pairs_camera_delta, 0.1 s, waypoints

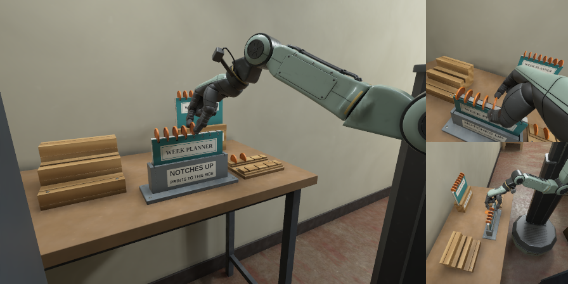R -54 -49 651, -43 89 14, -46 -35 82, 19, tips 19 29 148, 20 80 150, 8 54 75, -13 51 67. Base. Camera 1112, -1 -96 -27

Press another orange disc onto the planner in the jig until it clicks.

position x=+1 y=+10 z=+2 grip=-15 thumb thumb_x=+0 thumb_y=+10 thumb_z=-2 index index_x=+1 index_y=-9 index_z=-2 middle middle_x=+0 middle_y=-1 middle_z=+1 ring ring_x=+0 ring_y=-1 ring_z=+1 | base forward=+0 left=+0 turn_left=+0.0
